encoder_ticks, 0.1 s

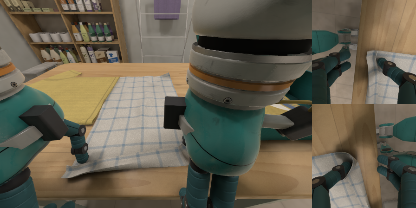R joints 83 40 -83 131 -106 84 115, 256 -55 21, -5 -1 -100, -99 9 5, 50, tips 0 -34 146, 12 33 147, -12 33 147. L joints 79 55 -85 141 -108 80 109, 241 131 20, -7 0 -100, 99 9 -7, 51, tips 0 35 146, 12 -33 146, -12 -33 147. Torso joints 470. Base. Head 0 40. Camera 193 0 209, 77 0 -64, 0 -100 0
2991,2500,1100,3540,846,3009,3351,50,0,-34,146,12,33,147,-12,33,147,2952,2679,1081,3652,825,2963,3284,51,0,35,146,12,-33,146,-12,-33,147,470,0,0,2048,2048,2503

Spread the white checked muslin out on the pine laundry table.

2989,2504,1106,3539,871,3005,3336,50,0,-34,145,12,33,146,-12,34,146,2950,2678,1083,3653,845,2961,3275,50,0,35,145,12,-33,146,-12,-33,147,470,0,0,2048,2048,2503
